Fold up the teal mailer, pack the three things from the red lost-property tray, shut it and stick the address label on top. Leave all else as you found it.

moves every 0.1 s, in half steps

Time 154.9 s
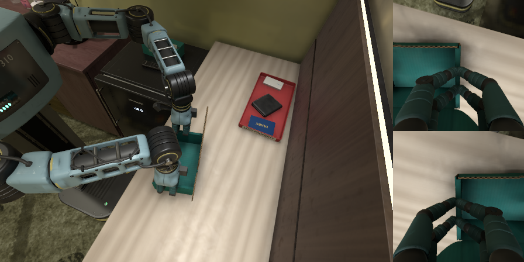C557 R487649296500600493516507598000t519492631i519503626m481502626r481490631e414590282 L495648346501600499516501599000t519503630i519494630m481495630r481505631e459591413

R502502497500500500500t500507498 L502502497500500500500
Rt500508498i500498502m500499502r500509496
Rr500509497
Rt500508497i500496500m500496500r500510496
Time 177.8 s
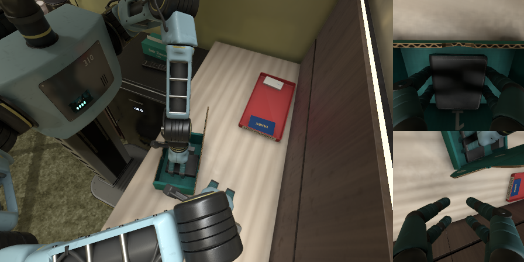C557 R515614272515595527545469583025t519479631i519521631m481521631r481479631e433580247 L493664321500600500516500599080t519548632i519452632m481452632r481548632e490553373

hold
hold
Lt500479500i500534497m500533497r500466497
Lt500493501i500512501m500511501r500488501
Lt500501500i500499500m500499500r500501500
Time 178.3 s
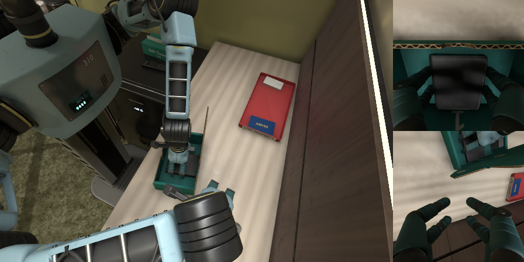C557 R515614272515595527545469583025t519479631i519521631m481521631r481479631e433580247 L493664321501600500516500599082t519549632i519451632m481450632r481549632e489553373

Lt500503500i500497500m500497500r500503500
L498500503t500504500i500496500m500496500r500504500
Lt500513500i500485500m500485500r500515500
Lt500514500i500483499m500483499r500518499
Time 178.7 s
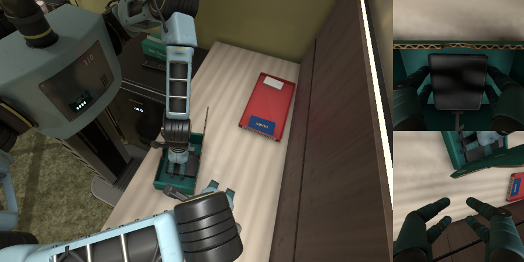C557 R515614272515595527545469583025t519479631i519521631m481521631r481479631e433580247 L493664321500600500516500599102t519559632i519441632m481440632r481559632e490553373

Lt500512499i500488499m500489499r500512499
Lt500504499i500497499m500497499r500503499
hold
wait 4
L499494502
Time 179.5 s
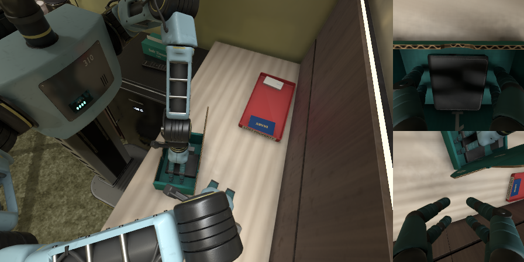C557 R515614272515595527545469583025t519479631i519521631m481521631r481479631e433580247 L493664321500600500516500599111t519566631i519434631m481434631r481566631e490553373

L499472502
L498444503
L498416506
L497406510500502500500
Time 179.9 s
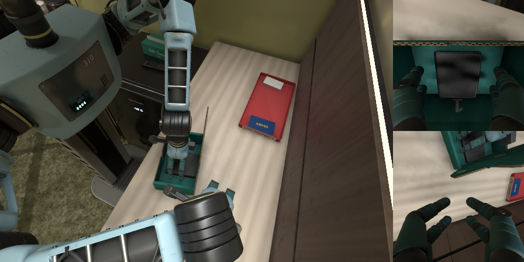C557 R515614272515595528545469583025t519479631i519521631m481521631r481479631e433580247 L493656321500600500516500599111t519566631i519434631m481434631r481566631e489548377

L494414523500506500500
L492432539500510500500
L493454569500518500500
L495470597500528500500
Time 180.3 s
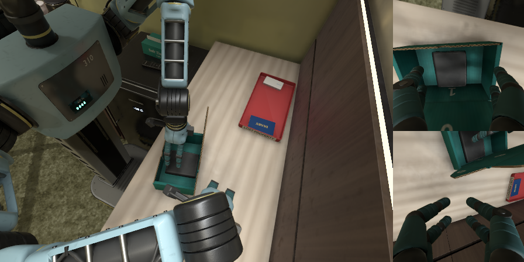C557 R515614272515595528545468583025t519479631i519521631m481521631r481479631e433580247 L492643329501600499524500597111t519566631i519434631m481434631r481566631e487540387

L500482620500538500500
L505488634502544501500
L509492639502552501500
L516496636502560501500e519524649
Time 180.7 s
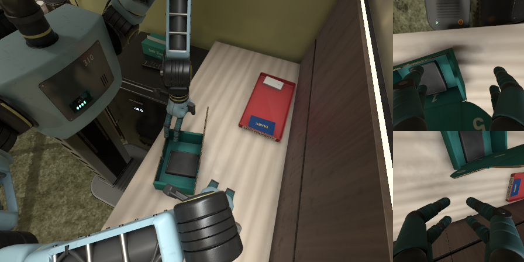C557 R515614272515595528545469583025t519479631i519521631m481521631r481479631e433580247 L493640351500600499549501587111t519566631i519434631m481434631r481566631e488536408

L528498626503566500500e533560661
L546502611503570500500e535592660
L568504588503572500500e533610636
L584508568503572500500e527612603
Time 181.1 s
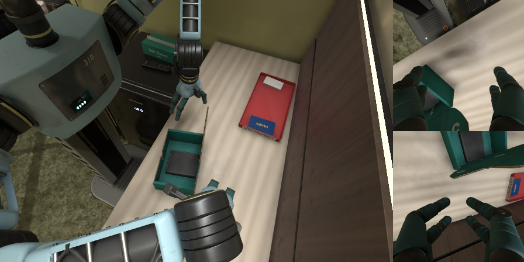C557 R515614273515595527545469583025t519479631i519521631m481521631r481479631e433580247 L502640369499600498581502559111t519566631i519434631m481434631r481566631e492549436

L599510551504572498500e525606572
L607514539502572497500e523594543
L616516531502570497500e524580517
L624518519501570498500e528564495
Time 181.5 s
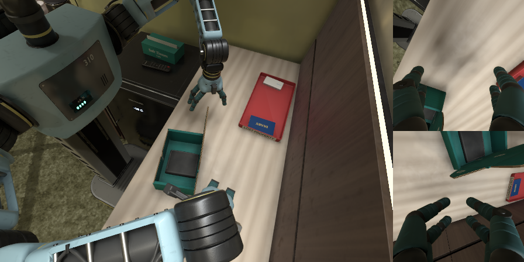C557 R515614272515595527545469583025t519479631i519521631m481521631r481479631e433580247 L521642375499600499598501520111t519566631i519434631m481434631r481566631e496566446

L630520504501566498500e536554470
L632522491501562498500e543540447
L631522478502554497500e545526427
L631522471500546497500e544518411
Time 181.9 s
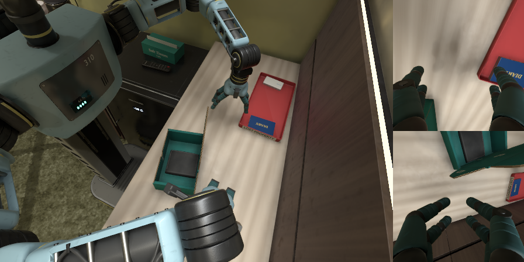C557 R515614273515595527545469583025t519479631i519521631m481521631r481479631e433580247 L544646374498600500599502484111t519566631i519434631m481434631r481566631e503574439

L631522468500538497500
L631520468498530496500
L623520469499522494500
L613518470499516494500
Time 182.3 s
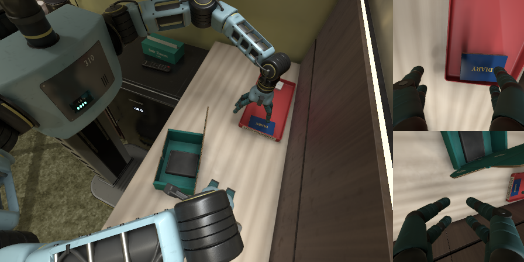C557 R515614272515595527545469583025t519479631i519521631m481521631r481479631e433581247 L567649369498600500594502467111t519566631i519434631m481434631r481566631e510578421

L586514476
L561510480
L531506488500502497500
hold
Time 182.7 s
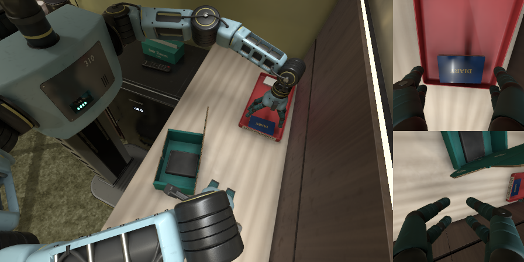C557 R515614272515595527545469583025t519479631i519521631m481521631r481479631e433580247 L577651365499600499593501464111t519566631i519434631m481434631r481566631e511585405

hold
hold
hold
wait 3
L494498501
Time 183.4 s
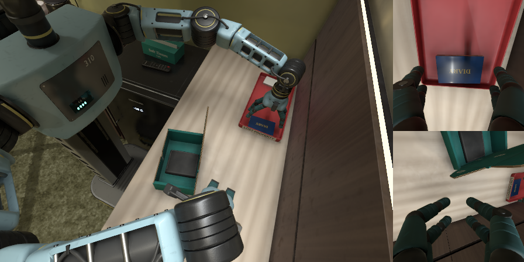C557 R515614272515595527545469583025t519479631i519521631m481521631r481479631e433581247 L577651365499600499593500464111t519566631i519434631m481434631r481566631e511585404

hold
hold
hold
L496516499
L496532499
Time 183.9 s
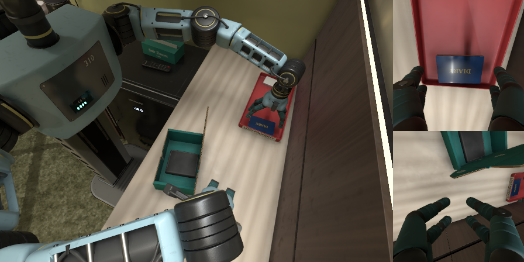C557 R515614272515595527545469583025t519479631i519521631m481521631r481479631e433581247 L577652365499600499593500464111t519566631i519434631m481434631r481566631e511585404

L497540500
L496536502
L496532502
L496530502
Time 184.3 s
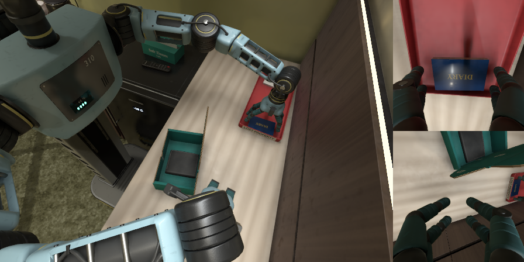C557 R515614272515595527545469583025t519479631i519521631m481521631r481479631e433581247 L577659365499600499593500464111t519566631i519434631m481434631r481566631e511589402

L494528501
L496526499
L497516500
L496508502
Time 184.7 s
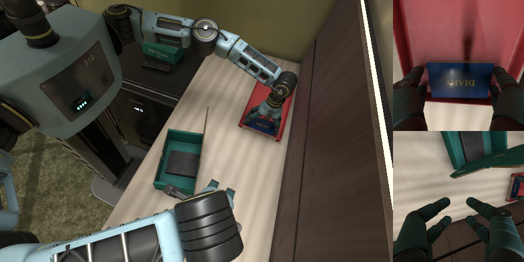C557 R515614272515595527545469583025t519479631i519521631m481521631r481479631e433581247 L577663365499600499593500464111t519566631i519434631m481434631r481566631e511592401

hold
hold
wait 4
L494496501
hold
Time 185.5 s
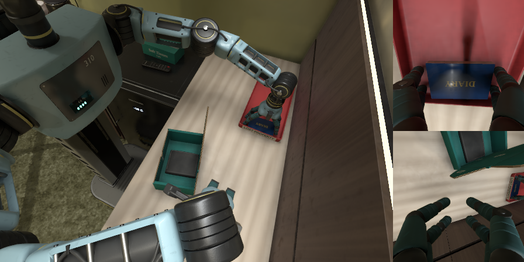C557 R515614272515595527545469583025t519479631i519521631m481521631r481479631e433581247 L577664365499600499593500464111t519566631i519434631m481434631r481566631e511592401

hold
L496498502
hold
Lt500494500i500505500m500505500r500495500
hold
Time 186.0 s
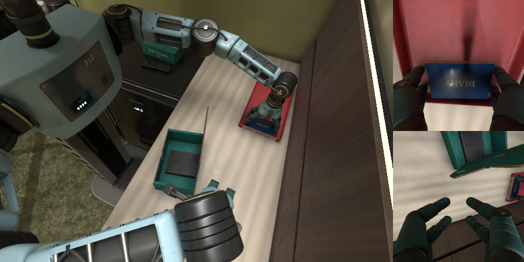C557 R515614272515595527545469583025t519479631i519521631m481521631r481479631e433581247 L577664365499600499593500464110t519563631i519437631m481436631r481564631e511592401

Lt500495500i500505500r500495500
Lt500495500i500504500m500504500r500496500
Lt500499500i500501500m500501500
Lt500488503i500518504m500517504r500483504
Lt500477503i500535503m500535503r500466503
Lt500473502i500542501m500542501r500460501
Li500540501m500540501r500462501
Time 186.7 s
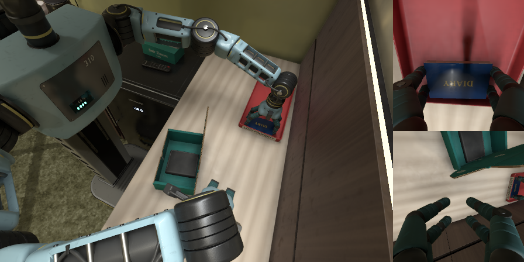C557 R515614272515595527545469583025t519479631i519521631m481521631r481479631e433581247 L577664365499600499593500464101t519558631i519440631m481440632r481558632e511592401

Lt500476502i500538502m500537502r500464501
Lt500478502i500536502m500535502r500466501
Lt500479503i500534503m500533503r500468502
L496498502t500480503i500533503m500532503r500469503
L501498516i500532503m500531503r500470503
L506498529m500532503
L509498539t500479502i500534502m500533502r500468502
L511498540t500478502i500535502m500535502r500467501
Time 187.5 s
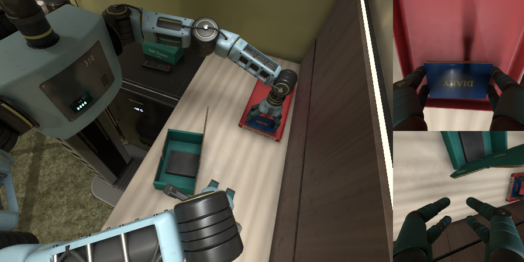C557 R515614272515595527545469583025t519479631i519521631m481521631r481479631e433581247 L579664369499600499593500464101t519558631i519440632m481440632r481558632e511592402

L509498539
L508498533
L505498523m500534503r500468502
Lt500479502i500534502r500469502
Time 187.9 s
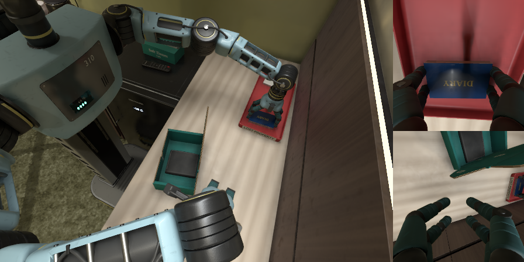C557 R515614272515595527545469583025t519479631i519521631m481521631r481479631e433581247 L581664374499600499593500464101t519558631i519440631m481440632r481558632e511593403

Lt500480502i500533503m500533503
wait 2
Lt500490502i500516503m500516503r500485503
Lt500501500i500501500m500501500r500501500
Lt500502500i500498500m500498500r500502500
Lt500504500i500496500m500496500r500504500
Lt500506500i500496500m500496500r500504500
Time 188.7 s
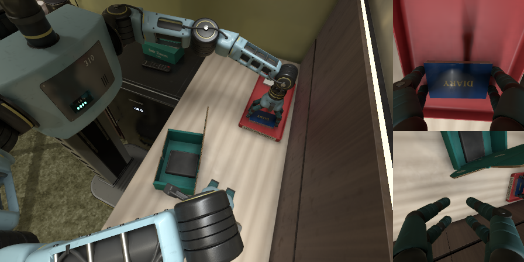C557 R515614272515595527545469583025t519479631i519521631m481521631r481479631e433581247 L581664375499600499593500464107t519561631i519437631m481437631r481561632e511593403

Lt500506500i500497500m500497500r500504500
Lt500503500
hold
Lr500501500
hold
L493486503
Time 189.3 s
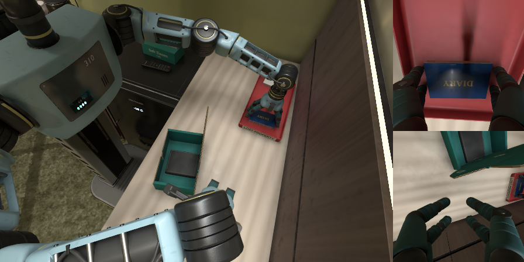C557 R515614272515595527545469583025t519479631i519521631m481521631r481479631e433581247 L581664375499600499593500464111t519566631i519434631m481434631r481566631e511593403

L494466501
L493454503501492498500
L494456501500478500500
L492466501500458500500
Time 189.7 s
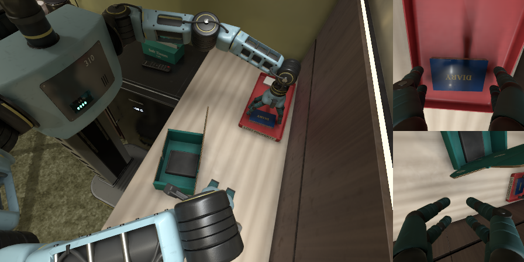C557 R515614272515595527545469583025t519479631i519521631m481521631r481479631e433581247 L581659375500600500594500466111t519566631i519434631m481434631r481566631e511589406

L492474501500436500500
L489482502500420500500
L489486502500414500500
L488492503500412500500
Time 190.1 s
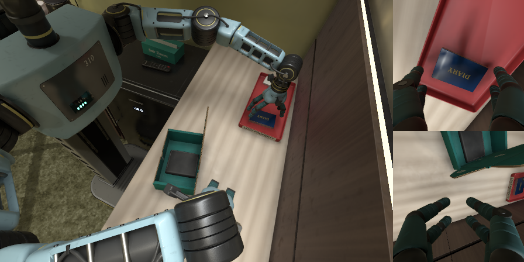C557 R515614272515595527545469583025t519479631i519521631m481521631r481479631e433581247 L580654375500600500599500511111t519566631i519434631m481434631r481566631e512587409

L490492503500410500500
L490494503500410500500e500492500
L490494503500410500500e501492498
L489496502500412500500e501490498
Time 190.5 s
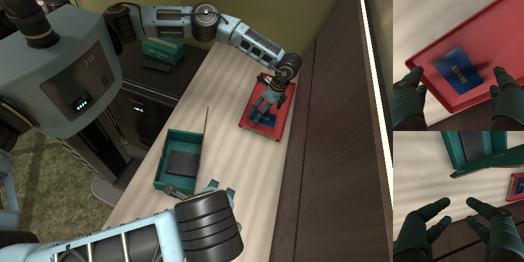C557 R515614272515595527545469583025t519479631i519521631m481521631r481479631e433581247 L579654375500600500580500561111t519566631i519434631m481434631r481566631e511585410

L489496502500416500500
L492498501499426502500
L493498503500442500500
L494498501500462500500
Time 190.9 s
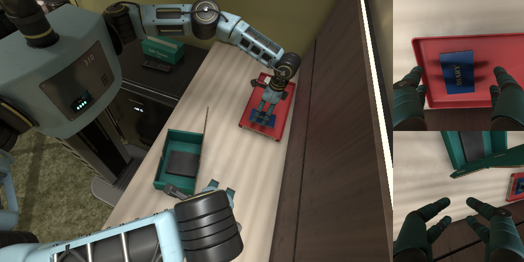C557 R515614272515595527545469583025t519479631i519521631m481521631r481479631e433580247 L578653376500600500544500590111t519566631i519434631m481434631r481566631e511583411

hold
hold
hold
hold
L493512500500498500500t500488500i500512500m500512500r500488500
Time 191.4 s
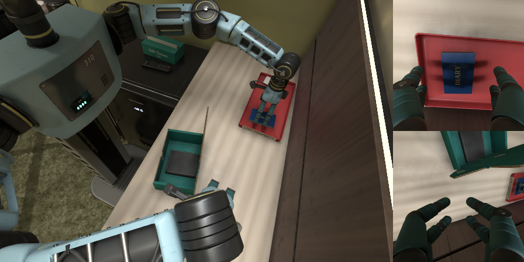C557 R515614272515595527545469583025t519479631i519521631m481521631r481479631e433580247 L578653376500600500537500593111t519566631i519434631m481434631r481566631e511583412

L490524500
L492532501t500489500i500511500m500511500r500490499
L493530503t500496500i500504500m500503500r500493499
L496528502t500497500i500504500m500504500r500497500
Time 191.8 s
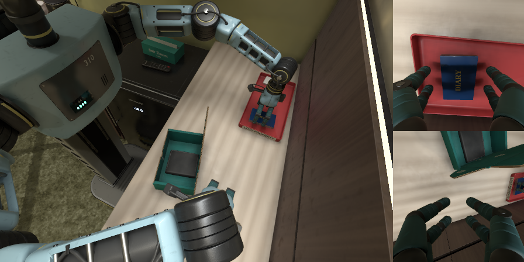C557 R515614272515595527545469583025t519479631i519521631m481521631r481479631e433580247 L577658376500600500536500593091t519553631i519446631m481446632r481554631e511585412

L497524500m500502500
L497524500t500491500i500515501m500515501r500487501
L496522499t500498500i500504500m500503500r500496500
L496514499t500491500i500514500m500514500r500485500
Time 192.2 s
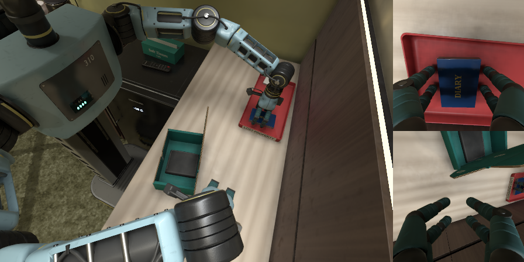C557 R515614272515595527545469583025t519479631i519521631m481521631r481479631e433580247 L577663376500600500536500593076t519547631i519455632m481454632r481546632e512587411

L496506502t500504500i500494499m500495499r500505499
hold
Li500491499m500492499r500509499
Lr500505499
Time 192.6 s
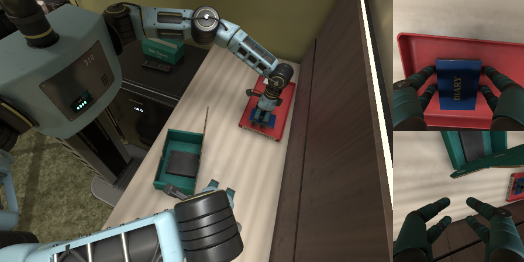C557 R515614272515595527545469583025t519479631i519521631m481521631r481479631e433580247 L577664376500600500536500593084t519551632i519451631m481451631r481549631e512588411

Lt500495500i500506500m500505500r500495500
Lt500489500i500512500m500512500r500488500
Lt500489500i500512500r500488500
Lt500489500i500511500m500511500r500489500
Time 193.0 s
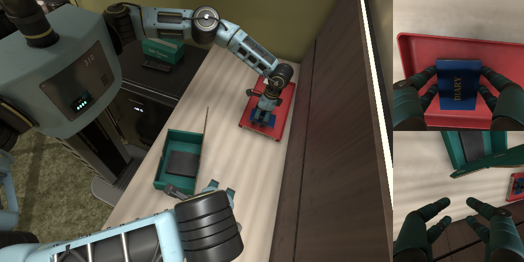C557 R515614272515595527545469583025t519479631i519521631m481521631r481479631e433580247 L577664376500600500536500593069t519543632i519458631m481457631r481543631e512588411

Lt500497500m500507500
Lt500486498i500525497m500525497r500476497
Lt500475495i500541490m500541490r500461490
Lt500472494i500544487m500544487r500457487
hold
Lr500458488
hold
L496498499
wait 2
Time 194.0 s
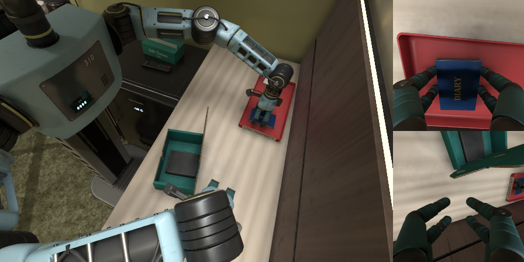C557 R515614272515595527545469583025t519479631i519521631m481521631r481479631e433580247 L577664376500600500536500593065t519540631i519459631m481459631r481540631e512588411

L497494500
L497480500
L497462500
L494450501
